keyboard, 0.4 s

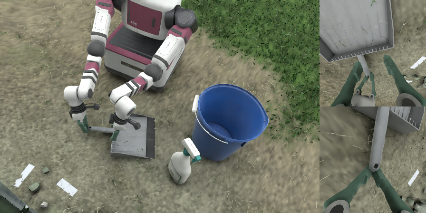R -220 1111 633, 24 90 -36, -6 -35 -93, 0. L -76 1034 591, -24 97 0, 2 0 -100, 56. Camera 1154, 11 80 59, 99 -13 0

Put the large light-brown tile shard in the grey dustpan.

R> d23 f1 s3 k1 q2 l5
